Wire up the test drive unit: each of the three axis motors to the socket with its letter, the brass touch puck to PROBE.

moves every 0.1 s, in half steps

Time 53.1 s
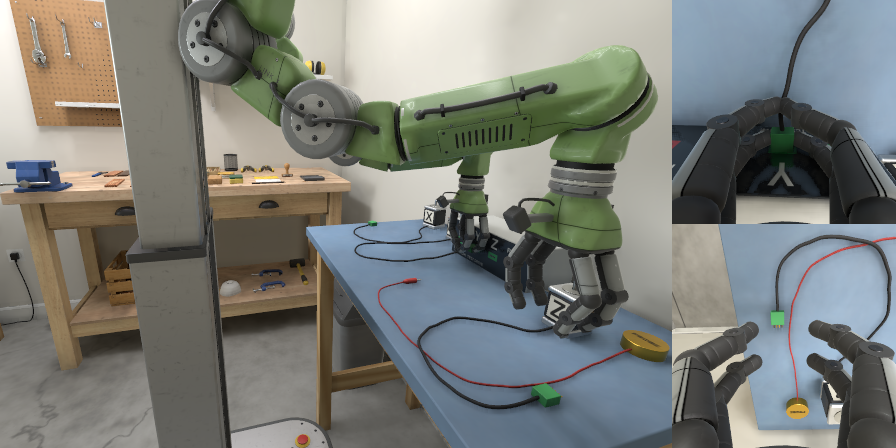C516 R569553349500600500471500596046t518469647i518531647m482531647r482469647e496498374 L583573460502600497472504596000t518501645i518492647m482483646r482515645e505511467

R492526496502500496500t500501500 Lt500470476i500546459m500547466r500455468
R488548494503500493500 Lt500500495i500514489m500518492r500485493
R486560491503500490500i500499500m500499500r500501500 Lt500526501i500482499m500491500r500511501
R485566489503500490500 Lt500529501i500475500m500487501r500516502
R485564489503500490500 L493498500t500527502i500470502m500486501r500517502
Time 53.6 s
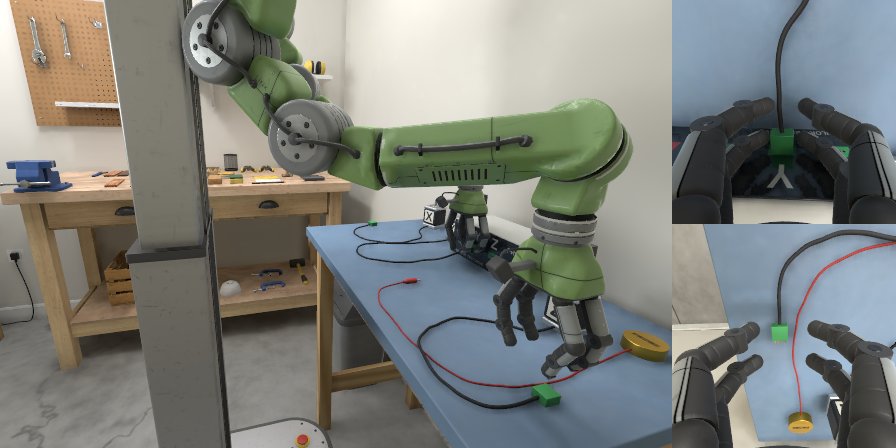C516 R567567346506600503470499596044t518470647i518530647m482530647r482470647e491504375 L583574460502600497472504596031t518525646i518478646m482475646r482525646e504512467

R489552491501500492500 L494478499t500511500i500484501r500511501
R491536494500500493500 L492454499t500501500i500496500m500497500r500503500
R496516498 L487426499499498496500m500501500r500499500
R496504501500500497500 L479408505501496492500
L464416531503496488500i500502500
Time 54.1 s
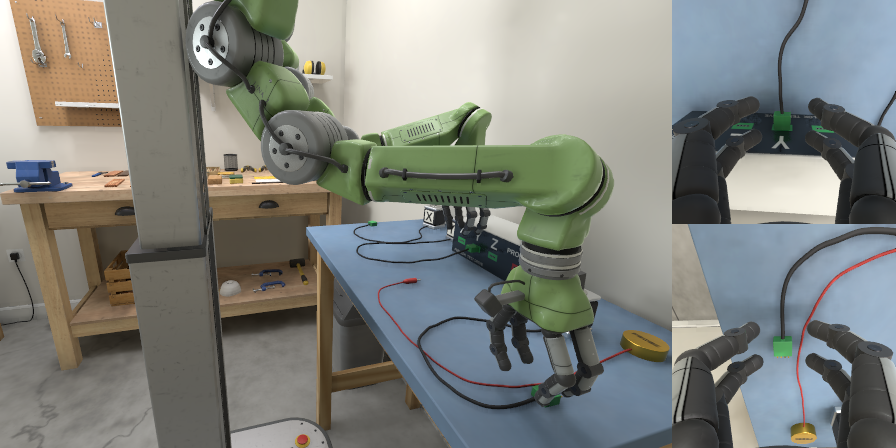C516 R565574345511599503470500595044t518470647i518530647m482530647r482470647e489507376 L580557460507600497471505596045t518530646i518469646m482470647r482530647e501512467

L446440562504494485500
L434472585504492485500
L432490597504490485500
L432500601506490491500
L434500600506488498500
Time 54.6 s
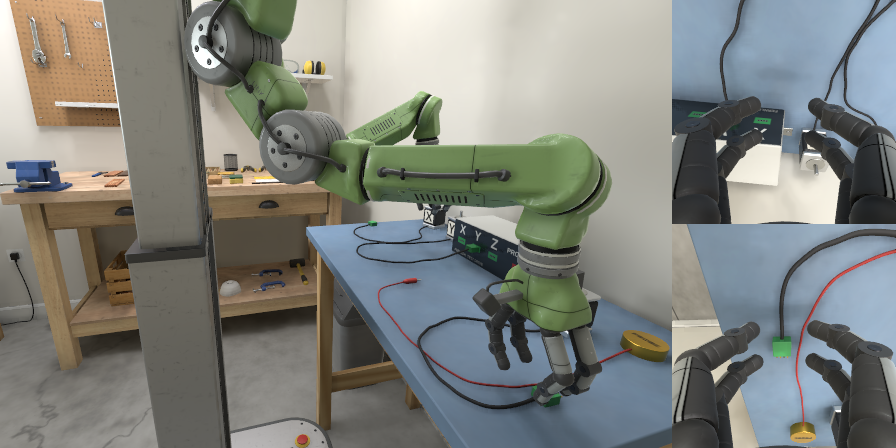C516 R565574346511599503470500596044t518470647i518530647m482530647r482470647e489507376 L564552483519598501465505593044t518530646i518470646m482470647r482530647e483519473

L436502599505488504500
L436500599503488510500
L436500599500488517500
L435500601499488518500
L435502601501488512500
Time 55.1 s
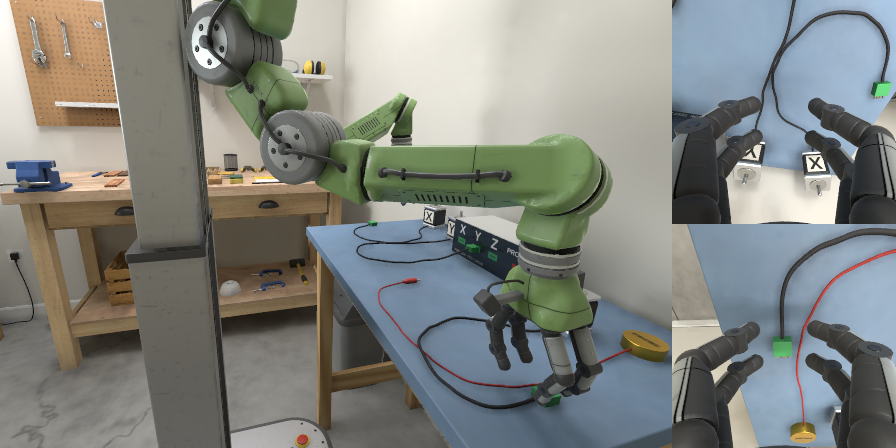C516 R565574345511599503470500596044t518470647i518530647m482530647r482470647e489507376 L548552508509600503455501589044t518530646i518470646m482470647r482530647e477518478

L432502601504488505500
L431500599506488501500
L433498598509490499500
L435500594509490496500
L439500589509492496500
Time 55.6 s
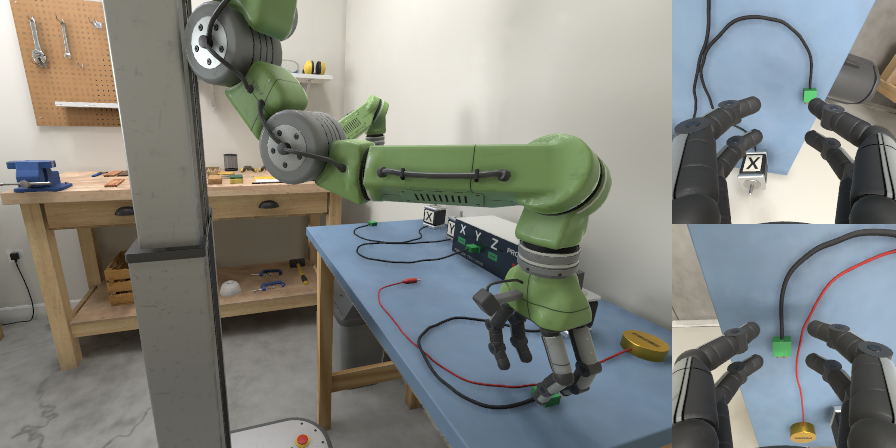C516 R565574346511599503470500596044t518470647i518530647m482530647r482470647e489507376 L531552533510599508447498584044t518530646i518470646m482470647r482530647e471519481

L450500571508492497500
L466500549506494498500
L482500526
L493498507502498499500
L497498500
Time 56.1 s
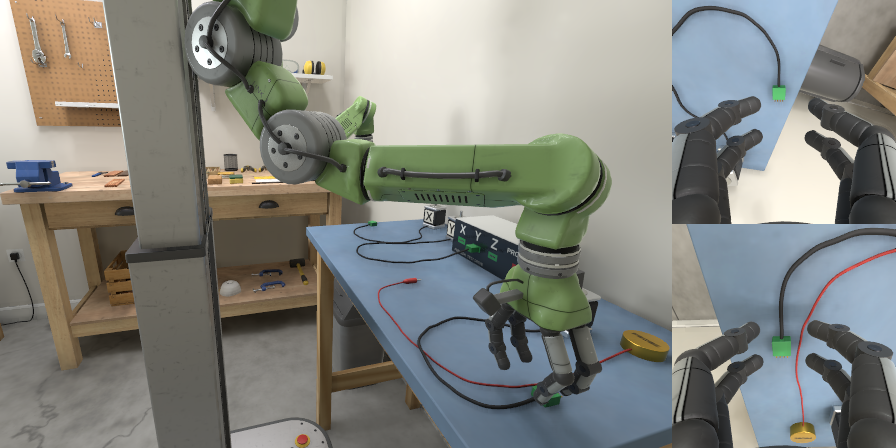C516 R565574346511599503470500596044t518470647i518530647m482530647r482470647e489507376 L526552542511599512443497582044t518530646i518470646m482470647r482530647e469519483

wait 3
R499500498 L499500498
hold
L498498497
hold
hold
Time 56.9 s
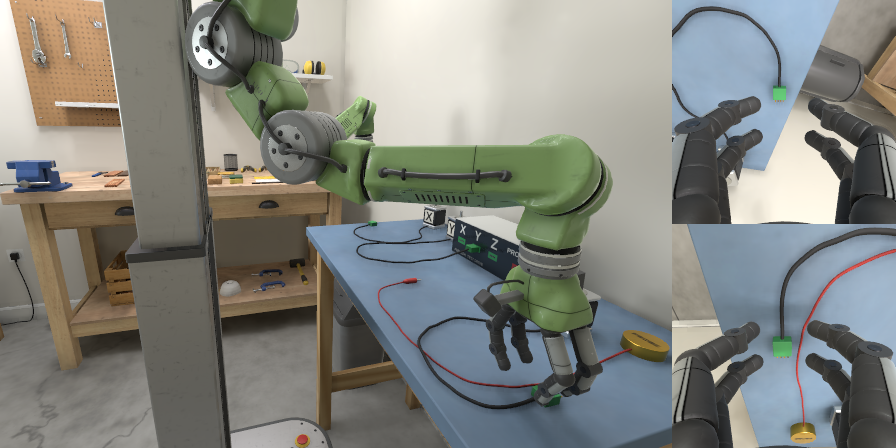C516 R565574345511599503470500596044t518470647i518530647m482530647r482470647e489507375 L525552541511599512443496582044t518530646i518470646m482470647r482530647e469519483

hold
R502514499499500506500t500506500i500495500m500495500r500505500
R506528498495500511500
R509534499495500514500t500506500i500495500m500495500r500505500
R506530498497500512500t500506500i500495500m500495500r500505500
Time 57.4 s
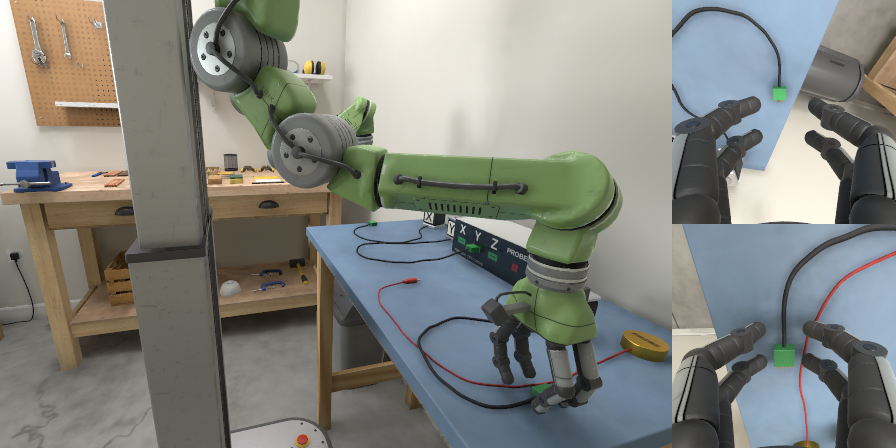C516 R567580345503600501470500596033t518476647i518525647m482525647r482475647e493508374 L526552541511599512443496582044t518530646i518470646m482470647r482530647e469519483

R502522499499500508500t500506500i500495500m500495500r500505500
R499512498498500504500t500506500i500495500m500495500r500505500
R497504500t500506500i500495500m500495500r500505500
Rt500506500i500495500m500495500r500505500
Rt500506500i500495500m500495500r500505500
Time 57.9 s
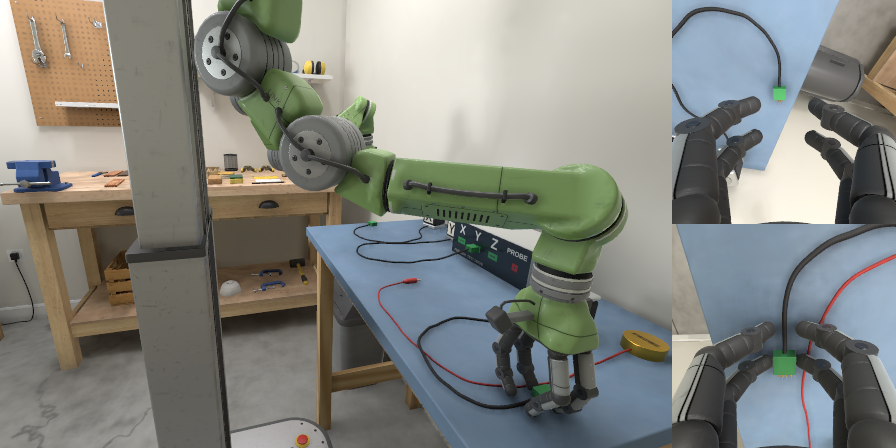C516 R567582345500600500470500596017t518486647i518518647m482519647r482481647e496508373 L525552541511599512443496582044t518530646i518470646m482470647r482530647e469519482

Rt500506500i500495500m500499500r500501500
Rt500506500i500495500
Rt500506500i500495500
Rt500506500i500495500
Ri500495500
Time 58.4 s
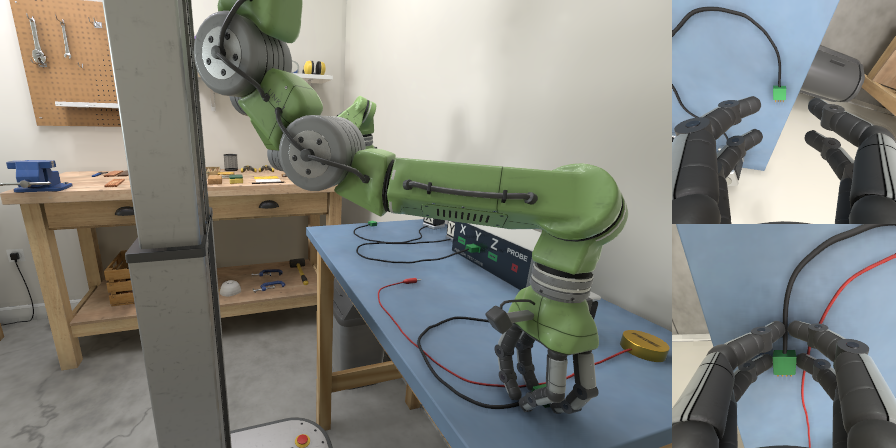C516 R567582345500600500470500596001t518495647i518511647m482519647r482481647e496508373 L526552541511599512443496582044t518530646i518470646m482470647r482530647e469519483

Rt500506500i500495500
Ri500495500
Ri500494499
Ri500493499
Ri500492499
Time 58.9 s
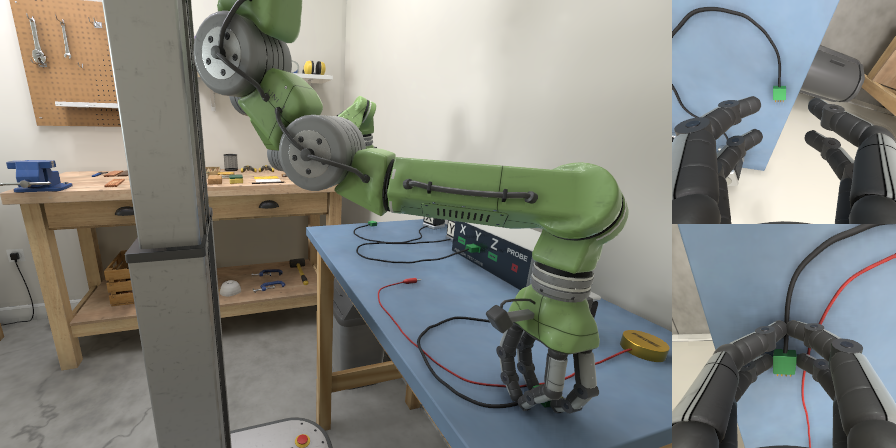C516 R567582345500600500470500596000t518496648i518509648m482519647r482481647e496508373 L525552541511599512443496582044t518530646i518470646m482470647r482530647e469519483

Ri500491498
Rt500505498i500495498m500498499r500502499
Rt500523487i500470482m500472487r500528487
Rt500538471i500451457m500451466r500549466
Rt500546455i500443433m500443445r500557445
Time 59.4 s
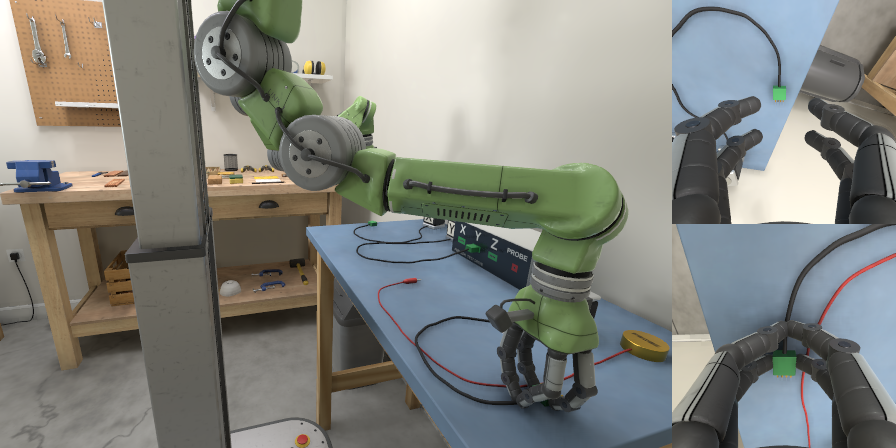C516 R567582345500600500470500596000t518499647i518508648m482516646r482483646e496508373 L526552541511599512443496582044t518530646i518470646m482470647r482530647e469519483

Rt500544457i500444435m500444447r500556447
hold
Rm500445449
Rt500543459
hold
Ri500444437
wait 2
R497480500
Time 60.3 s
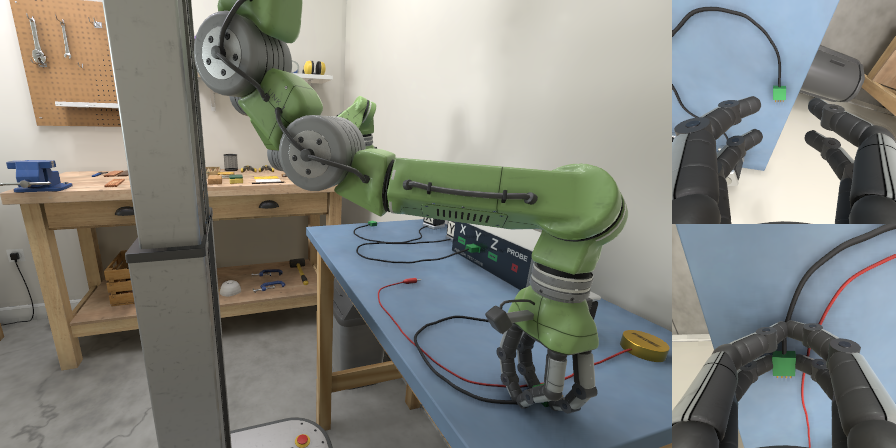C516 R567582345500600500470500596000t518498646i518507647m482516645r482483645e496508373 L525552541511599512443496582044t518530646i518470646m482470647r482530647e469519483

R498458501
R500428503
R500408507499500498500
R507404527
R514418554
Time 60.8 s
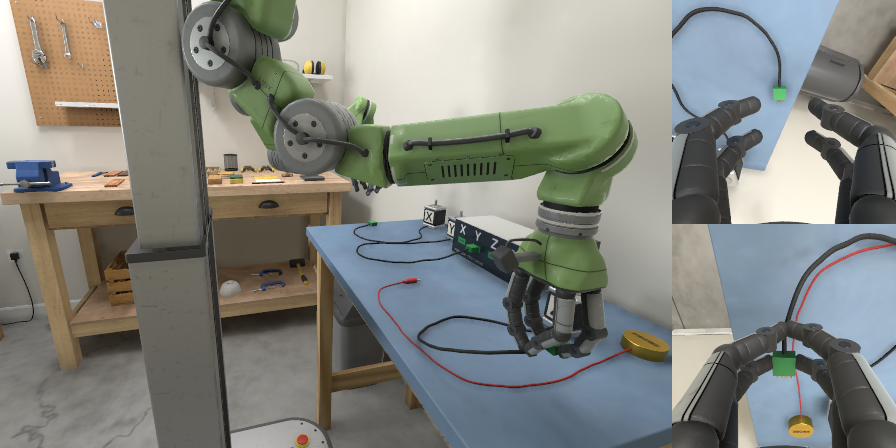C516 R568562349502600499471501596000t518498646i518507647m482516645r482483645e494503374 L525552541511599512443496582044t518530646i518470646m482470647r482530647e469519482

R522446581501500502500
R526472597502500503500
R529490605
R529498608
R524500608
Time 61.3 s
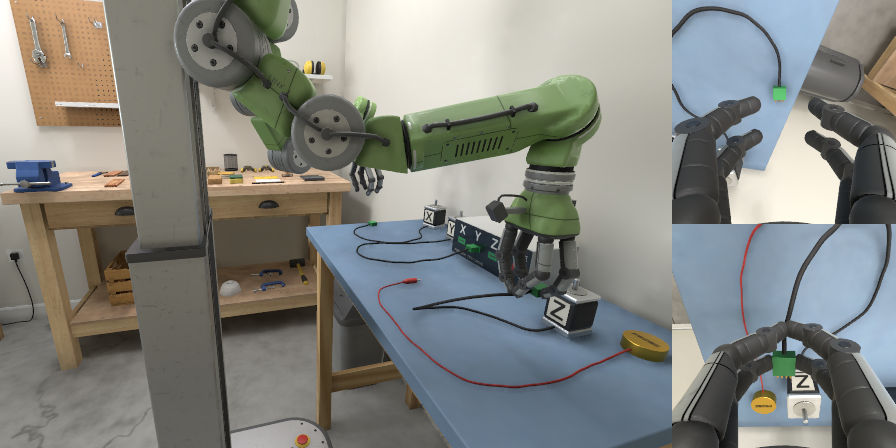C516 R575557375500600499471501596000t518498646i518507647m482516645r482483645e497502376 L526552541511599512443496582044t518530646i518470646m482470647r482530647e469519483

R520500609
R514498608503500493500
R510500609505500486500
R503500609508500484500
R498500610510498483500
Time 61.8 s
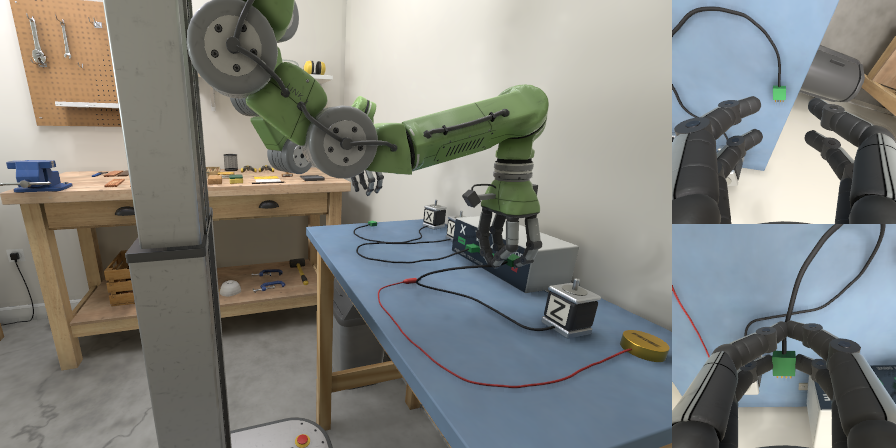C516 R578557403508600502470501596000t518498646i518507647m482516645r482483645e500505380 L525552541511599512443496582044t518530646i518470646m482470647r482530647e469519482

R496498610509498486500
R490500609509500491500
R490502609506500498500
R490508606505500504500
R498520596501500509500
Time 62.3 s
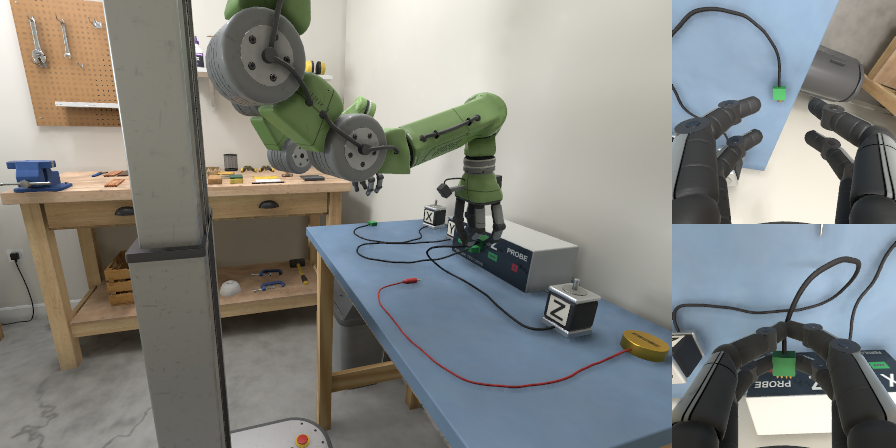C516 R576558431511599506470498595000t518498646i518507647m482516645r482483645e503507386 L525552541511599512443496582044t518530646i518470646m482470647r482530647e469519482

R506534582497500512500
R517548561493498515500e559484551
R524556540492498513500
R522552521494500509500
R517542507
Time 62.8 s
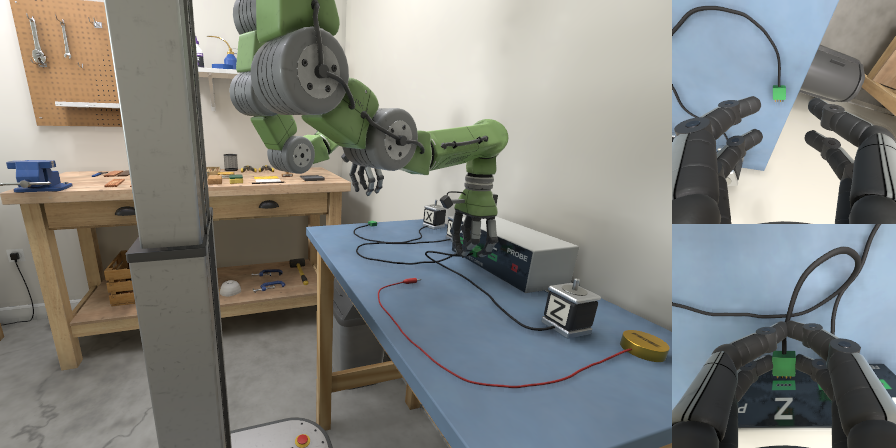C516 R580571443500600499470501595000t518498646i518507647m482516645r482483645e517505398 L526552542511599512443497582044t518530646i518470646m482470647r482530647e469519482

R510524500501500502500
hold
hold
hold
hold
hold
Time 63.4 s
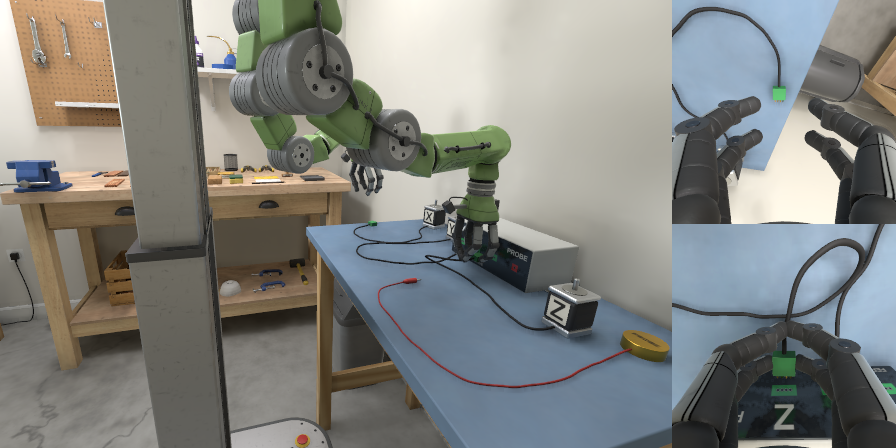C516 R581573443500600500470500595000t518498646i518507647m482516645r482483645e519505399 L525552541511599512443497582044t518530646i518470646m482470647r482530647e469519482

hold
hold
hold
R513498501497498502500
R525500504494496505500
R529498506
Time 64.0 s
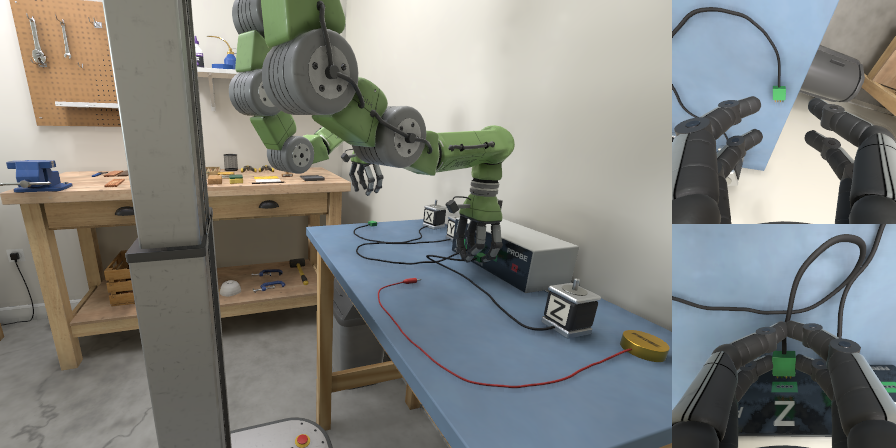C516 R584573444498600498468502595000t518498646i518507647m482516645r482483645e522503401 L525552541511599512443497582044t518530646i518470646m482470647r482530647e469519482

R521500505497498502500
R517498503
R514496502
R514494502
R520494503
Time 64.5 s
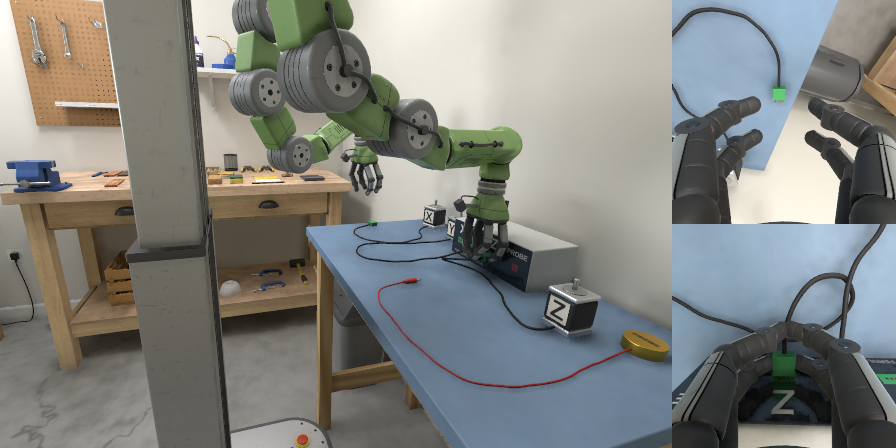C516 R587573445496600496468503595000t518498646i518507647m482516645r482484645e527500404 L525552541511599512443497582044t518530646i518470646m482470647r482530647e469519482

R524496505
R526494506
hold
hold
R510496500
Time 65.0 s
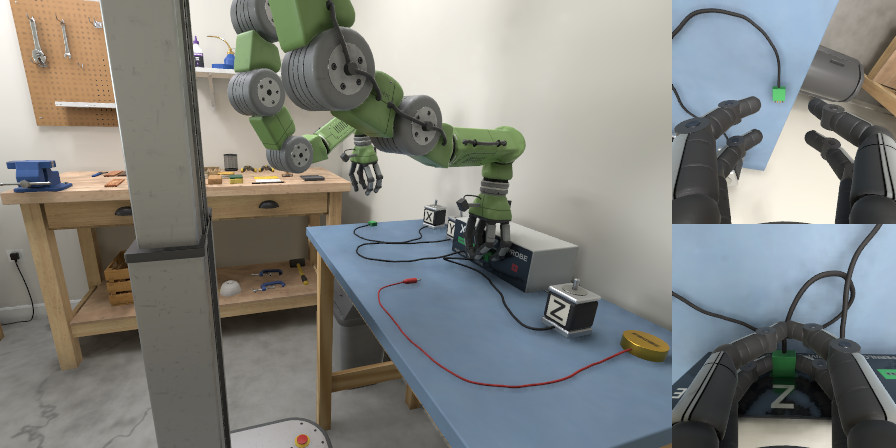C516 R589573446496600496468503595000t518498646i518507647m482516645r482483645e529499405 L525552541511599512443497582044t518530646i518470646m482470647r482530647e469519482

R504498499
R498498497
R494500495
R492500496
hold
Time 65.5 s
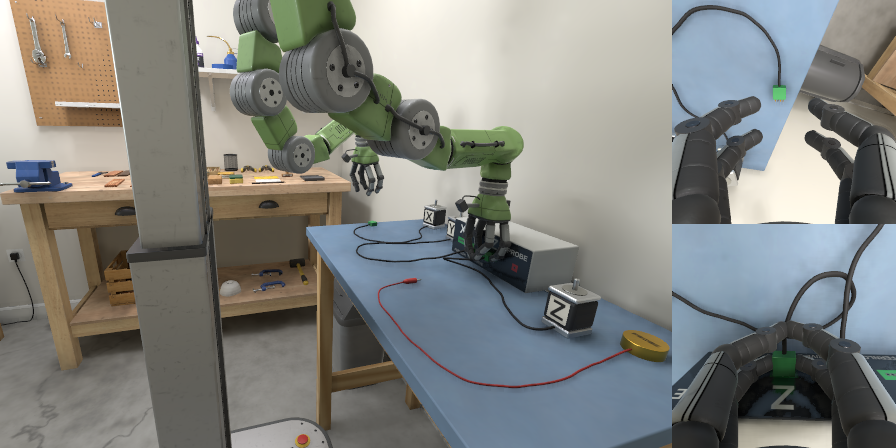C516 R588573445497600496467503594000t518498646i518507647m482516645r482483645e527501404 L526552542511599512443497582044t518530646i518470646m482470647r482530647e469519482

hold
Rt500543460i500445438m500445450r500556449 L498512497500500497500t500501500i500499500m500499500r500501500
Rt500530475i500455460m500455468r500546467 L499528498502500496500
Rt500500494i500487489m500485493r500516492 L499548498501500494500
Rt500474500i500520499m500512501r500489501 L500562497503502493500
